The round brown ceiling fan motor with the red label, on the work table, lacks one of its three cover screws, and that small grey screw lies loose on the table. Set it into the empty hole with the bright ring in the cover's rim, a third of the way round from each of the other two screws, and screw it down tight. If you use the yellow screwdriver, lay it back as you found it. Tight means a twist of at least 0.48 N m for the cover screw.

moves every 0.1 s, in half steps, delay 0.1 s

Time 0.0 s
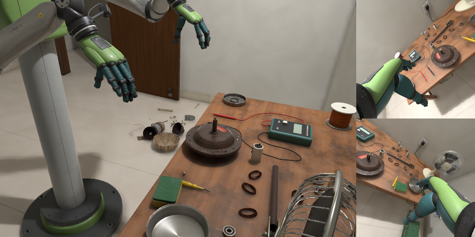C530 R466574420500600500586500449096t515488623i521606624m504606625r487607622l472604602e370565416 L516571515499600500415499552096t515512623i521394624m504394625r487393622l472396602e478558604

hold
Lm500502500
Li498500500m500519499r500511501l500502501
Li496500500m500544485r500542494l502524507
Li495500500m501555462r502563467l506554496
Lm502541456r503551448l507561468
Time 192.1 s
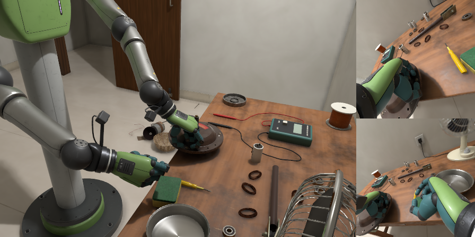C530 R495623407554550568579497439005t518533607i518561608m506544574r490540566l478539559e382575431 L514639444508600499401508512010t517472606i518436608m507457572r490460563l478460557e454560520

L501502504501496498500t501502501r500500502
Lt501501501l501500501
Ll501501501
Lt500501502i500503500
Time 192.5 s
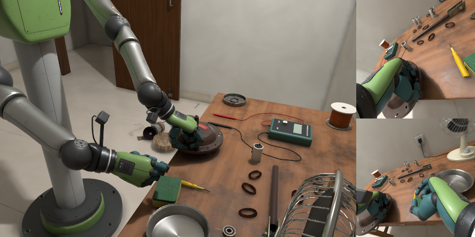C530 R495623407554550568579497439005t518533607i518561608m506544574r490540566l478539559e382575431 L514639444509600500401508507011t518472606i518437608m507457574r490460566l478460559e451559518

Lt500496501i501505500
L501502504498500501500i501505500
Lt500496500i501505499
L503502503500498500500t500496500i500505500
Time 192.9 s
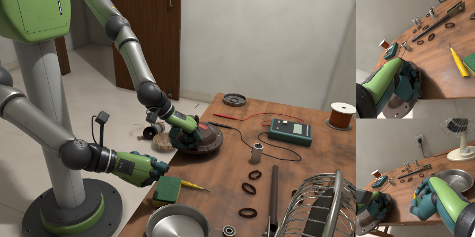C530 R495623407554550568579497439005t518533607i518561608m506544574r490540566l478539559e382575431 L514639444508600499401508507006t518470606i519441608m507457574r490460566l479461559e452559519

Li500505500
L502502499500496500500t500497501i500505500
Lt500497500i500500499
Lt500499500i500502499
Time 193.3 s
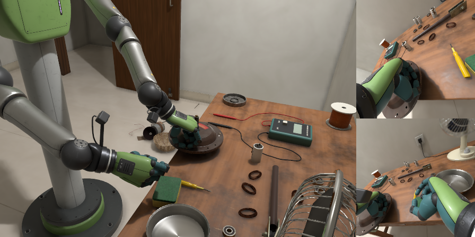C530 R495623407554550568579497439005t518533607i518561608m506544574r490540566l478539559e382575431 L514639444508600499400508505000t517466606i519446608m507457574r490460566l479461559e451559518

L500502500499516498500t501493496i502508495m500500498r500500498l500500498
L502500499499534498500t502488493i503514491m500500497r500500497
L502500501500544500500t502484491i503517489m500500497l501500497
L502500499500554500500t501483490i503517488m500500497r500500497
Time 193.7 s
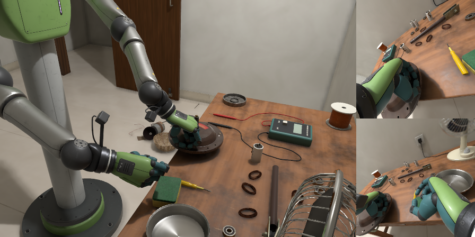C530 R495623407554550568579497439005t518533607i518561608m506544574r490540566l478539559e382575431 L514639444509600498402509517000t518465606i520446608m507457572r490460564l479461558e457561524

L500502500500568500500m500500497r500500497l501499498
L499502498500572500500t500484491i503516489m500500497l500500498e543496556
L499502498500572500500t500483490i504517488m500500497r500500497l500500498
L499502498500562500500t500489494i502511493m500500499r500500499l500500499
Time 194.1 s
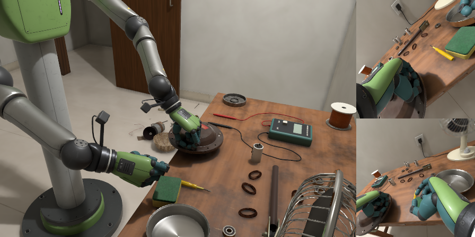C530 R495623407554550568579497439005t518533607i518561608m506544574r490540566l478539559e382575431 L514639444507600495420509559000t519465606i519446609m507456569r490460561l479460555e467562538

L498502499500536500500t500498499i501502499m500500501r500500501l500500501
L496502499500500500500t500501500i500499500m500500502
L498502501501466502500t500502500
L499502502499440502500t500504500i500498499
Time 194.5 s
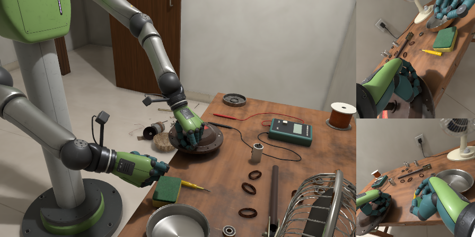C530 R495623407554550568579497439005t518533607i518561608m506544574r490540566l478539559e382575431 L514639444506600494435508576000t520465606i519445609m507457569r491460561l479461555e469562540

L501502502498428501500i499497500
L501502502499426498500t499506501i498491499m500500502r500500502l501500501
L498502501501432498500t498507502i498493499m500500503l500500502
L498502501502440499500r500500503l500500503
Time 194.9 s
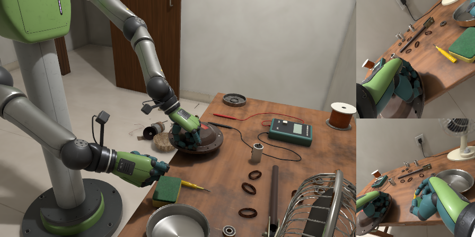C530 R495623407554550568579497439005t518533607i518561608m506544574r490540566l478539559e382575431 L514639444508600496406508534006t519469606i518439608m507457570r491460562l479461556e461563530

L498502501502450499500t499505501i500499500m499500503l500500502
L496502501502472499500r500500502l500500502
Lt500504501
Lt500503501i500501500m500500501
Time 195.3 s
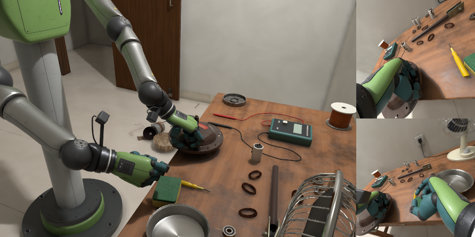C530 R495623407554550568579497439005t518533607i518561608m506544574r490540566l478539559e382575431 L514639444508600499401508507011t517472606i518436608m506457573r491460565l479461559e452560519

Lt500502501
L500498500499502496500r500500501
L495484497498508492500e535508536
L489470497499512488500t500500501e550506550
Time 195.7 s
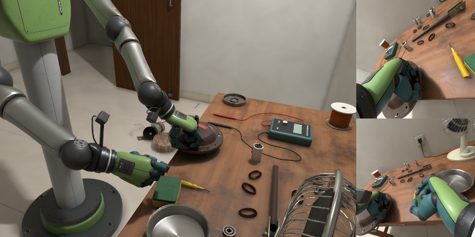C530 R495623407554550568579497439005t518533607i518561608m506544574r490540566l478539559e382575431 L514638444509600499401509507012t517474606i518437608m506457574r491460566l478461559e453560520

L477464500498514486500t500497500
L468464505496516487500t501495499
L460470514497516488500
L457478517499514488500
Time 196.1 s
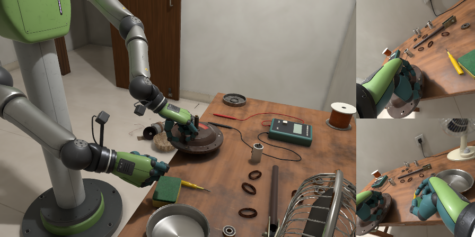C530 R495623407554550568579497439005t518533607i518561608m506544574r490540566l478539559e382575431 L510631444519598496403519517010t517472607i518437608m506457574r491460566l479461559e463562532

L460484514499512490500t500499500
L470488511498510494500
L483494507
hold
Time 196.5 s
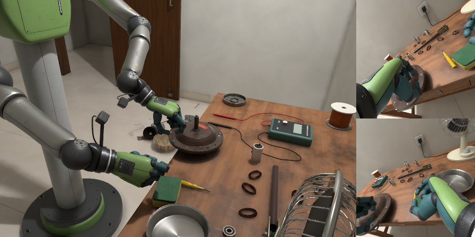C530 R495623407554550568579497439005t518533607i518561608m506544574r490540566l478539559e382575431 L502627447525596492407526526007t518469606i518437608m506457574r491460566l479461559e468563541

hold
hold
Lt501499500i500499501
Lt517491503i499487507m500500509r499500502
Lt538475498i497463510m498482538r499497524l501502508
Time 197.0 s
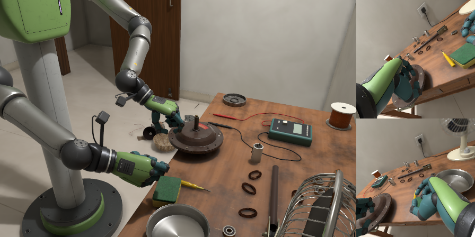C530 R495623407554550568579497439005t518533607i518561608m506544574r490540566l478539559e382575431 L501627448525596492407526526007t518469606i518437608m506457574r491460566l479461559e469564541

Lt545458486i506433495m497435550r495464552l495488535
Lt530447473i509437483m498402524r493411539l485449543
Lt501449468i509464484m500409488r493405509l479423521
Lt487466477i505489492r497433480l483434494
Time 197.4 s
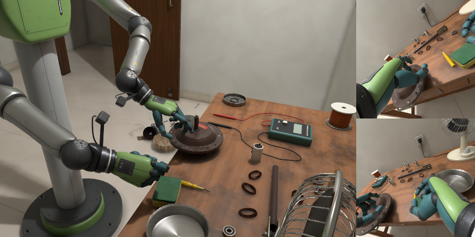C530 R495623407554550568579497439005t518533607i518561608m506544574r490540566l478539559e382575431 L501627448525597492407526526031t567430596i521372610m503397627r485424620l474448596e469564541

Lt492485487i502497496m501489491r500484491l494474489
Lt496499501i497512510m500514510r501501500l500494495
Lt498516510i491542525m500557521r501529514l502510506
Lt488531514i491577525m501593494r504575505l509546509
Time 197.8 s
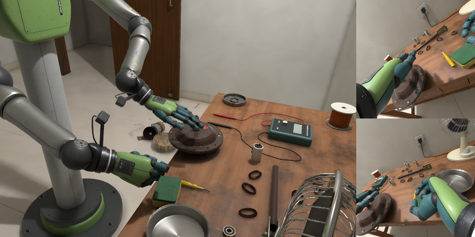C530 R495623407554550568579497439005t518533607i518561608m506544574r490540566l478539559e382575431 L501627448525596492407526526024t558397574i525362603m504354609r483364606l459387594e469564541

Lt477543507i496575512m502585461r507590468l517572485
Lt471542497i500546500m501547455r506563452l515559463
Lr503521458l513526459
Lt488515497m501503492
